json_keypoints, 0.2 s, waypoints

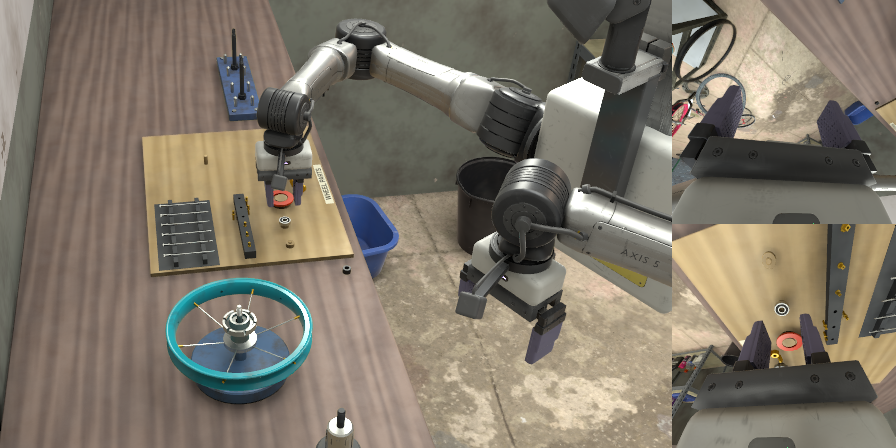R 365 -468 929, 0 0 -100, 86 -51 0, 38. L 500 136 1140, 0 0 -100, 0 -100 0, 94. Base. Camera 1157 561 1830, -54 -60 -60, -77 64 5
{"right": {"points": [365.8, -468.3, 1049.4, 340.3, -452.9, 929.5, 390.5, -482.9, 929.3]}, "left": {"points": [499.7, 136.0, 1259.8, 499.8, 78.9, 1139.8, 499.7, 192.9, 1139.7]}, "base": [0.0, 0.0, 0.000]}

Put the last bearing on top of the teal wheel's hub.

{"right": {"points": [366.0, -468.2, 1046.4, 340.3, -452.9, 926.6, 390.5, -482.8, 926.2]}}
